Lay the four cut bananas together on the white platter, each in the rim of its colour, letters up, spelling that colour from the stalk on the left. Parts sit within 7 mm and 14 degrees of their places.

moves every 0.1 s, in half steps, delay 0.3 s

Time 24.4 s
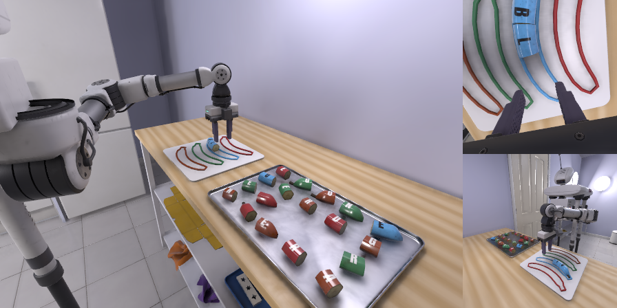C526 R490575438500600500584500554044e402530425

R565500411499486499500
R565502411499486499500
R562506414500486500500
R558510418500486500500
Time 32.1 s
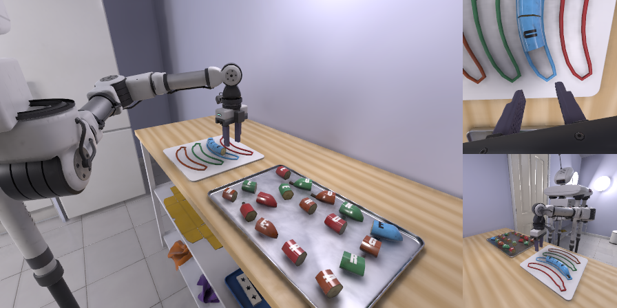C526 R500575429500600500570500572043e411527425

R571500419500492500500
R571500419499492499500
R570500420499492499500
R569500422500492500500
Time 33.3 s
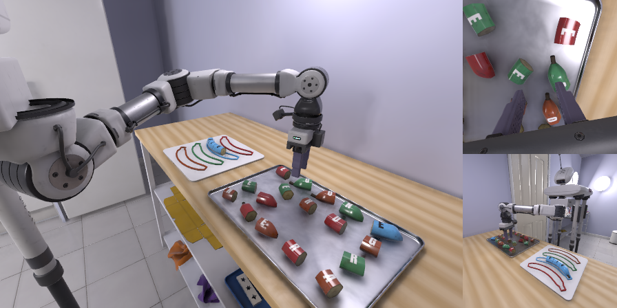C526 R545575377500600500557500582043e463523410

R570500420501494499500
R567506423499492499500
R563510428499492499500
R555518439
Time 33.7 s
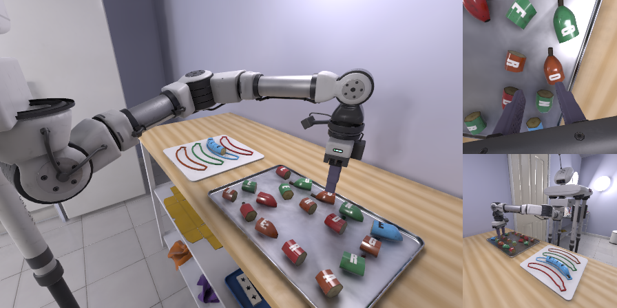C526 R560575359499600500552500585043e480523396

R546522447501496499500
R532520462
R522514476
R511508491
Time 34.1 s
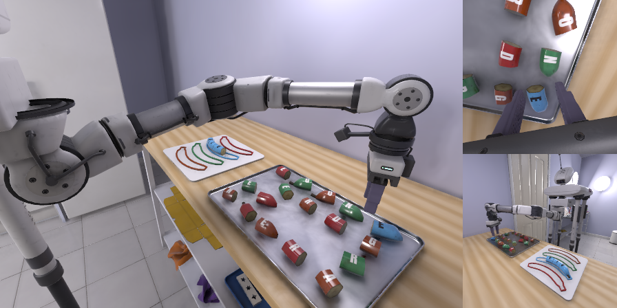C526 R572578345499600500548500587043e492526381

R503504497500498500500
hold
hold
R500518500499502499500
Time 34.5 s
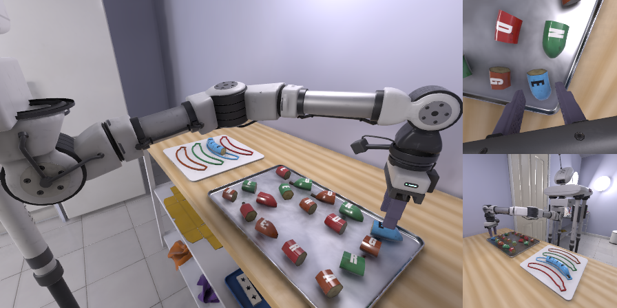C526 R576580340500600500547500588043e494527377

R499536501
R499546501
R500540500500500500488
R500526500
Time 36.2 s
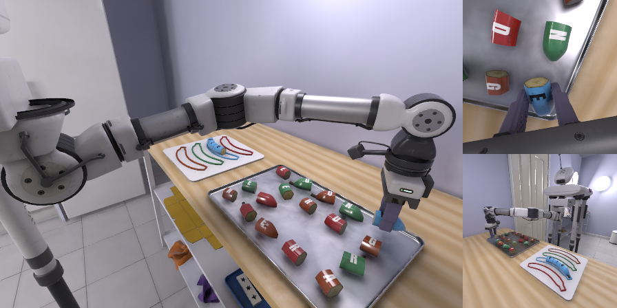C526 R574579343500600500547500588032e492527381

R433486577500502500500
R430496580
R432500581500502503500
R432500581500502503500e429504560
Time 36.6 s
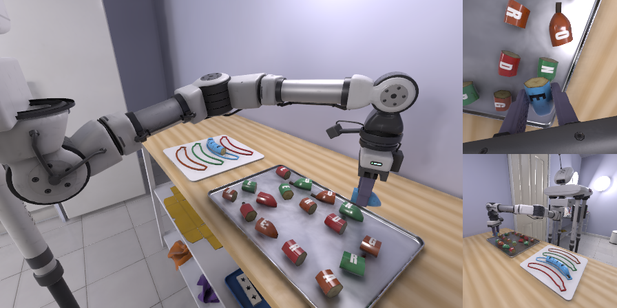C526 R564575355501600500548500588032e480523396

R432500581
R430500583500502500500
R429500581
R430500580499502501500
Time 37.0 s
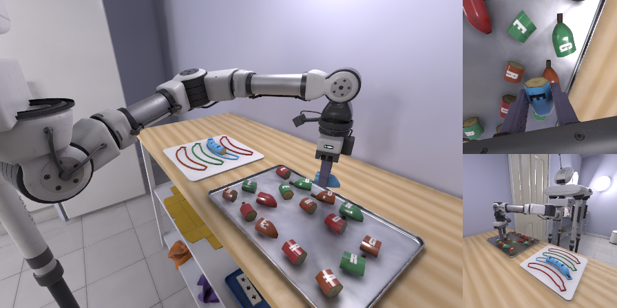C526 R549575373500600500550500587032e464523410

R433500580499502501500
R432500581
R430500580501502501500
R430500580
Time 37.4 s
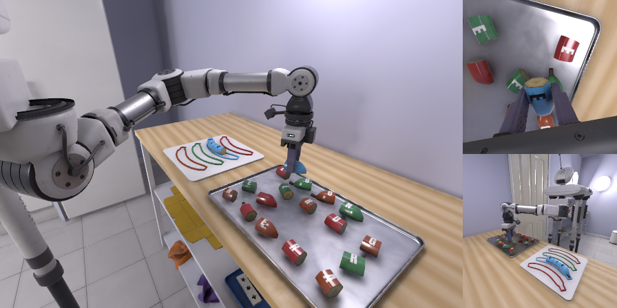C526 R534575390501600500551500586032e446523419

R432500581500502500500
R430500583499502501500
R430500583
R433500580500502500500
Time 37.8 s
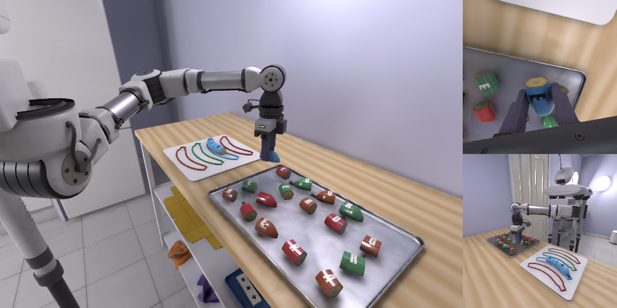C526 R519575407500600500552500585032e428524424

R436504577
R438508574501502501500
R445514563
R456518552500502500500
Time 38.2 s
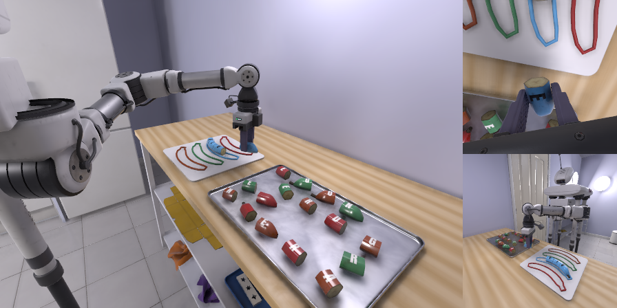C526 R505575425501600500554500584032e412526425

R468518538500502500500
R478512524e486514501
R491506510
R497502503
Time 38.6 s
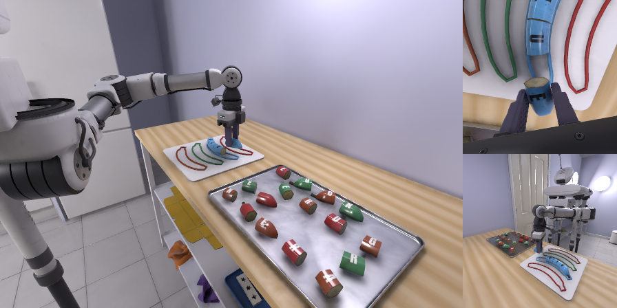C526 R494578438500600500555500584032e404528425

hold
hold
R500512500
R500526500
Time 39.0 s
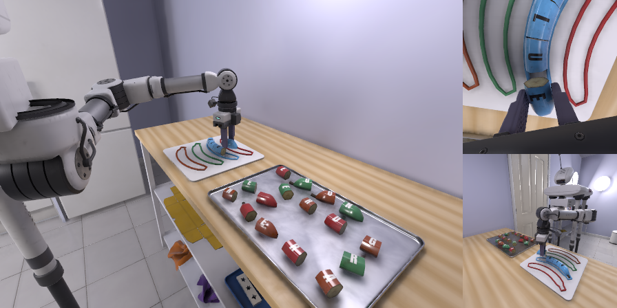C526 R492579440500600500555500584032e403530425

R499536501
R499536501500502500500
R497530500500504500500
R497520500500502500512
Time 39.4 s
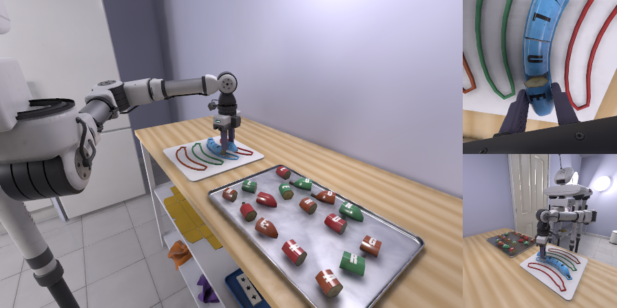C526 R492584440500600500555500584032e402532425

R499510501
R500504500500498500500
R500502500
R500500500500498500500
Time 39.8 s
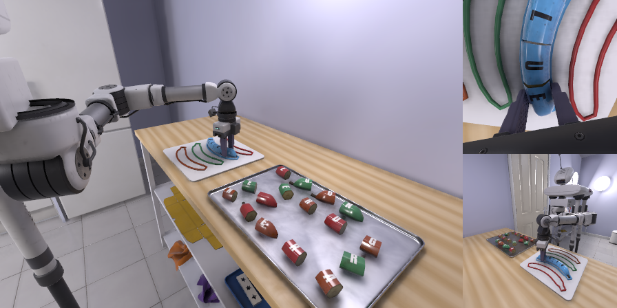C526 R491589440500600500556500583032e402534425

R500500500
hold
hold
hold
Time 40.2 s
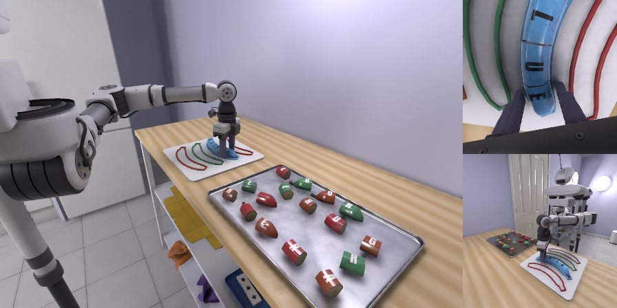C526 R491589440500600500555500584044e402534425

R500486500
R500472500
R500456497
R501448490500502500500
R504454469500508500500
R510466444500512500500
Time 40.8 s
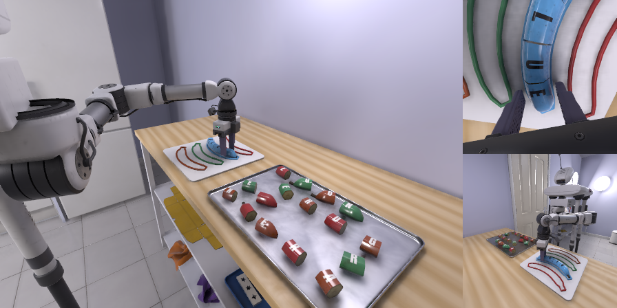C526 R491585440500600500555500584044e402532425

R513478423500516500500
R516486409500520500500
R516494399500524500500
R518498394499524501500
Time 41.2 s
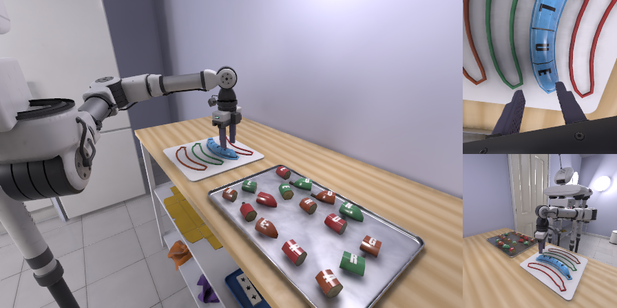C526 R493576432500600500560500580044e403527424

R519500396499522501500
R519500396499522499500
R518500394499524499500
R518500394500524500500
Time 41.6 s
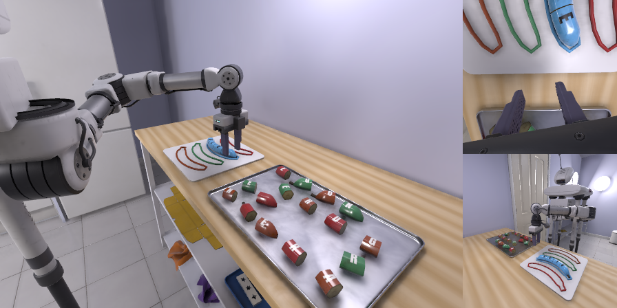C526 R496575410500600501573500569044e408525425

R518500394499524501500
R516502396499522501500
R518506400499522499500
R517510404499520499500
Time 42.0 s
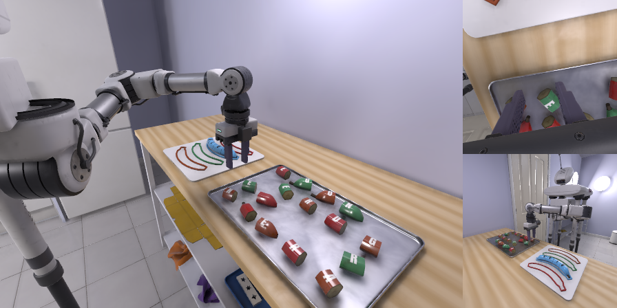C526 R500575387500600501584499555044e419523424

R513516417500518500500
R511522432500516500500
R509520451497512500500
R506514470497506500500
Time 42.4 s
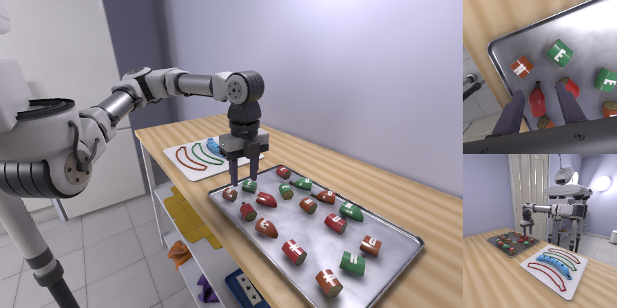C526 R503576366500600500591500541044e434522422

R502508486500502500500
hold
hold
hold
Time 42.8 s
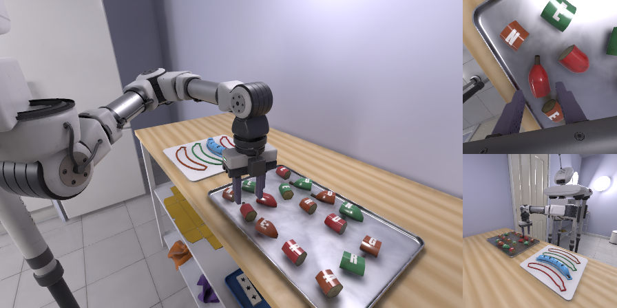C526 R505580357500600500594500534044e440523421

R499518501500502500500
R500538503e502528507
R501546501e505534507
R500542500500500500487e502520504
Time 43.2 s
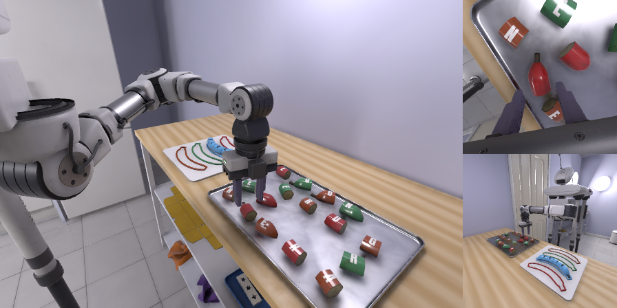C526 R505581357500600500594500534044e440524421

R500526500
R500510500
R500502500
hold
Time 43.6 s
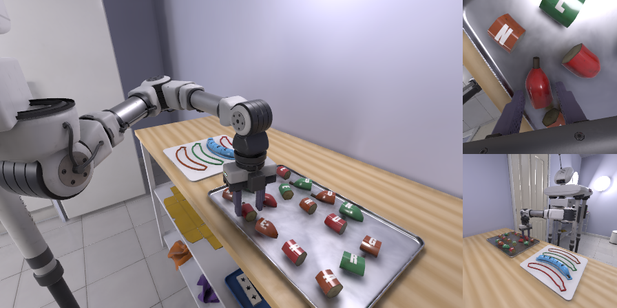C526 R505590357500600500594500534044e441528421

hold
R500488500
R500472500
R500456503
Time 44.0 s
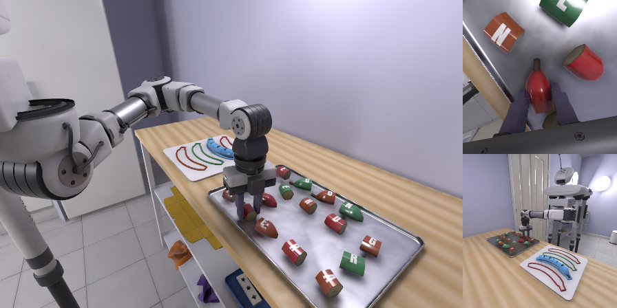C526 R505590357500600500594500534032e441528421

R498448511
R496454534499502499500
R491464557
R488472578500504500500
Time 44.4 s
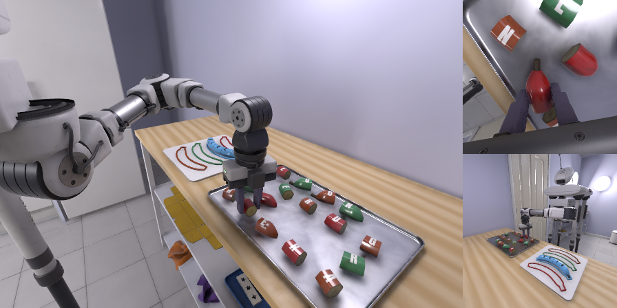C526 R505583358500600500594500533032e440524421

R486478596
R485486605501504501500
R485496608500506500500
R484500607500506500500
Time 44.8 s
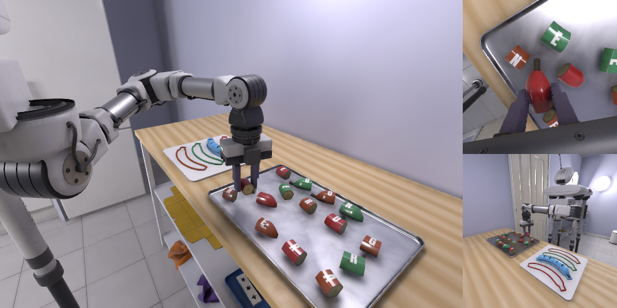C526 R503576371501600500595500531032e427524424

R482502608
R482500608501504501500
R484500607
R484500607500504500500
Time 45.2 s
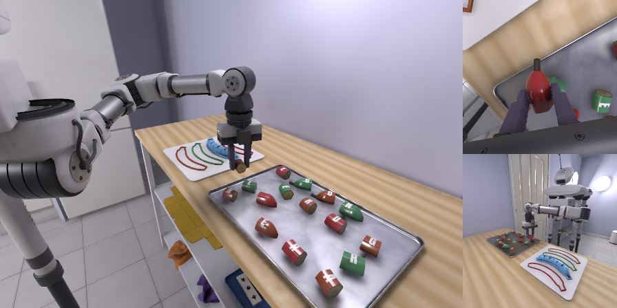C526 R500575394500600499596500528032e413528425

R485500608500506500500
R485500608
R485500608503504500500
R484500607503504500500
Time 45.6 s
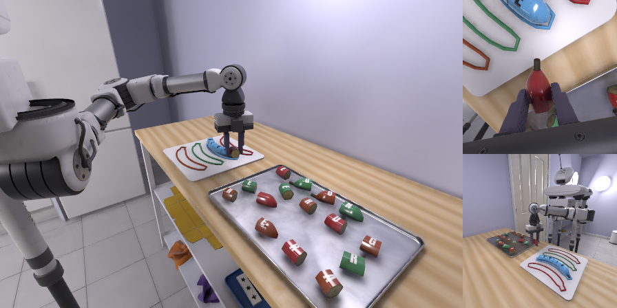C526 R496575420500600499597500524032e406531425

R484500607501506501500
R485502608
R487502607500504500500
R485504603501504499500
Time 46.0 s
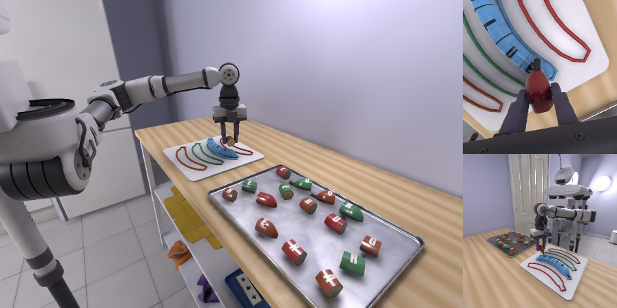C526 R493575441500600500598500522032e405531425

R485508597503504500500
R488514584503504500500
R493518570
R495516550500502500500
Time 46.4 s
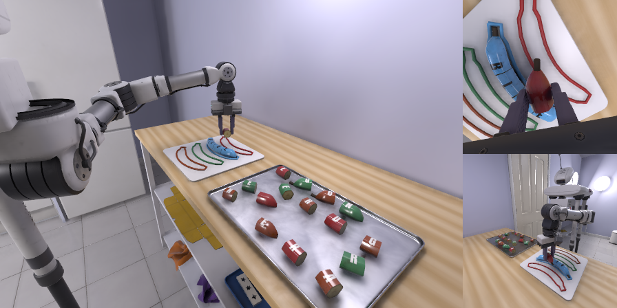C526 R489575463500600499598500518032e409532426

R499512531500502500500
R499506516
hold
hold
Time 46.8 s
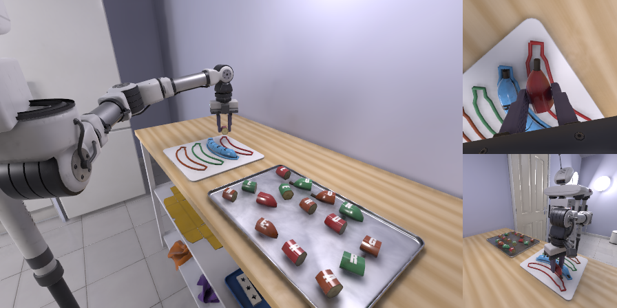C526 R487579477500600499599500516032e414533426

hold
hold
R503512500
R503526500
R501536499
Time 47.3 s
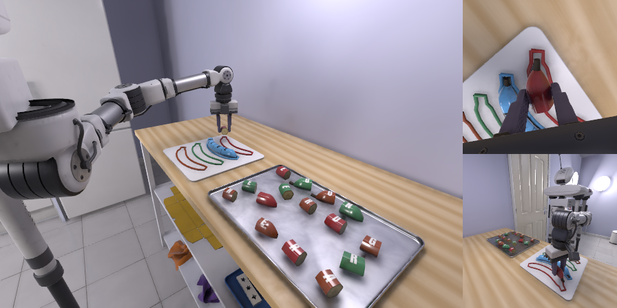C526 R487579478500600500599500516032e414534426

R499538499
R500530500
R500520500500500500512
R500510500
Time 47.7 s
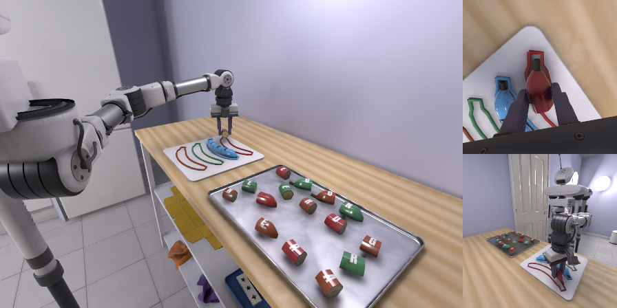C526 R488585478500600500599500516032e414537426

R500504500
hold
R501502499
hold
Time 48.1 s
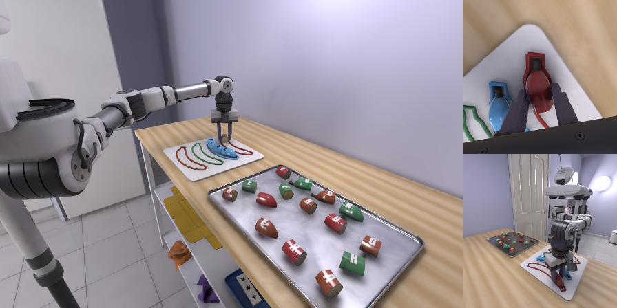C526 R488589478500600500599500516032e413538427

hold
hold
hold
R500486500
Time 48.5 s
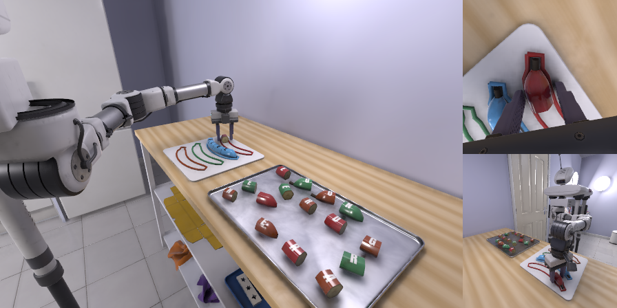C526 R488589478500600500599500516044e413538427

R500470500
R500454497
R504448490
R508454470500498500500
R514466446500496500500e483492498
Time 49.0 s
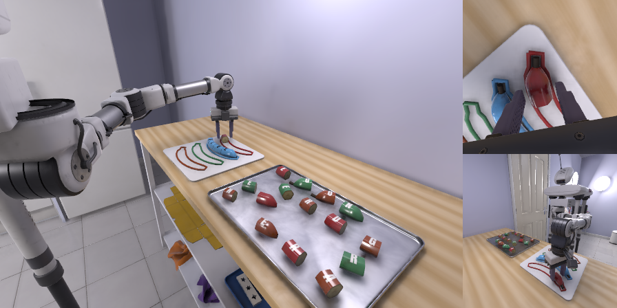C526 R488584478500600500599500516044e414536426

R518478424500494500500
R521488408500494500500
R525494398500494500500
R528498395500494500500
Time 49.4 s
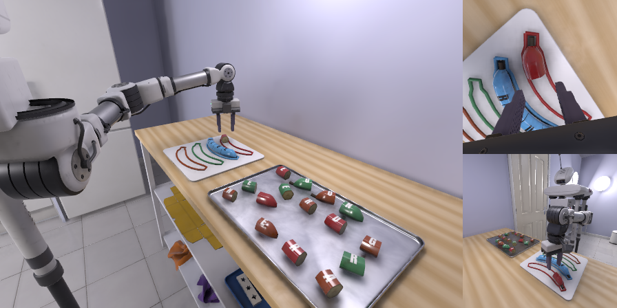C526 R490576467500600500598500519044e411533426

R528500395500494500500
R528502395499494499500
R526500394497494500500
R526500394497494500500
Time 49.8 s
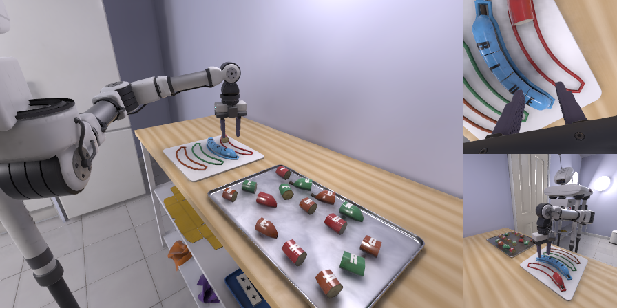C526 R496575445500600501597500523044e408532426

R526500394500494500500
R528502395500494500500
R528500395497492500500
R526500397497494500500
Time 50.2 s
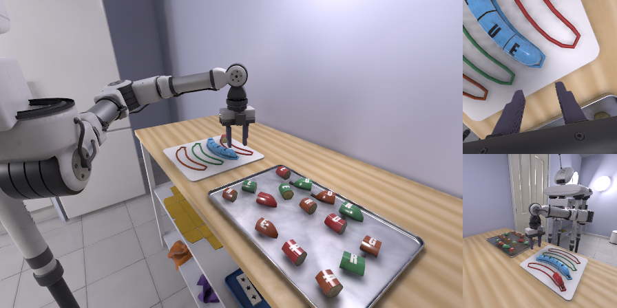C526 R501575422500600501596500527044e412531426

R526500397500494500500
R526500394500494500500
R526500394499494499500
R526500397499494499500
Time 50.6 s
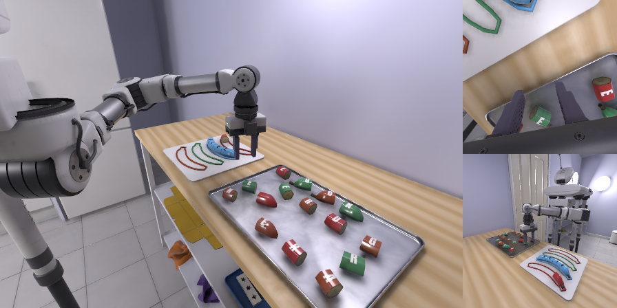C526 R507575400500600501595500532044e421528425

R526500397500494500500
R526500397500494500500
R528500395499494499500
R528500395499494499500
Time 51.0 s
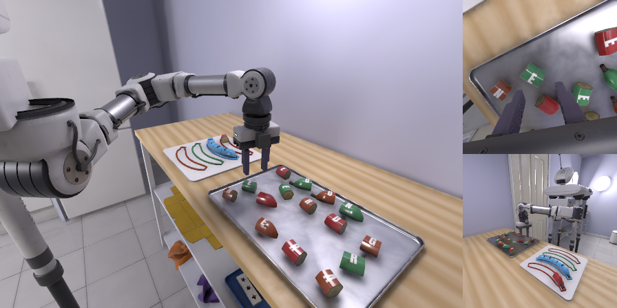C526 R513575374500600501593500537044e434525423

R525500395500494500500
R525500395499494501500
R526504400500494500500e580498457
R525512407499494499500e574502454
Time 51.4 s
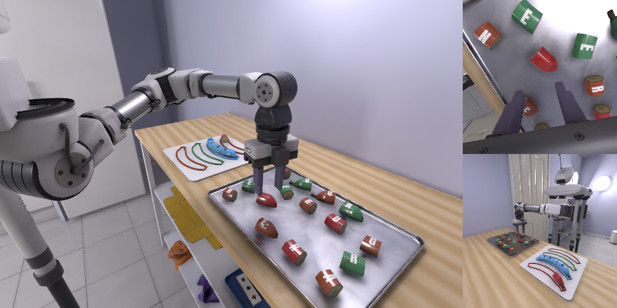C526 R518575355500600501591500541044e452522416

R520518418499494499500e562502459
R518520433
R512518451500498500500
R507514469500498500500
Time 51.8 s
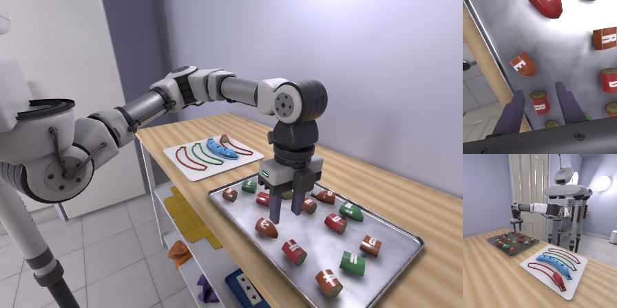C526 R523577335500600500589500545044e467521406

R504508487
hold
R500500500
hold
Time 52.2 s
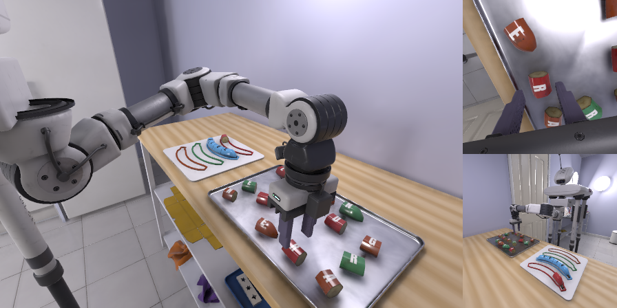C526 R525580327500600501589500546044e473522402

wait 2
R501520501
R501538501
R500546500
R500542500500500500488
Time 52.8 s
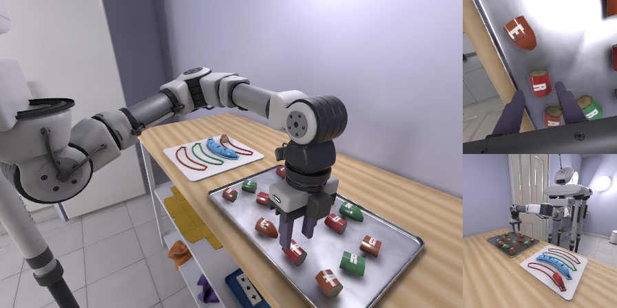C526 R525581327500600500589500546044e474522402

R500526500
R500512500
hold
hold
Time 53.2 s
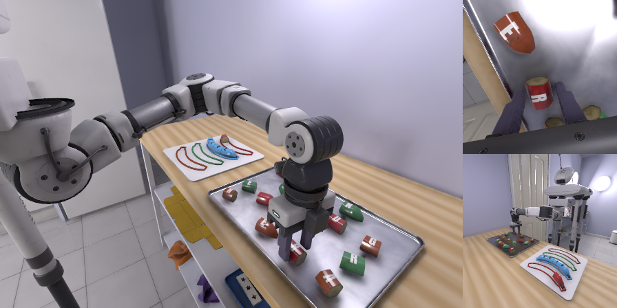C526 R525590327500600500589500546044e474526402

hold
R500488500
R499472501
R499454504
